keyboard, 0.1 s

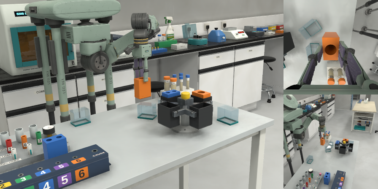R -10 341 1395, 0 100 0, -56 0 83, 40. Base. Camera 1302, -1 29 96, 100 4 0

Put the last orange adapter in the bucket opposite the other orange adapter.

> d6 r16 s18 q7 x12
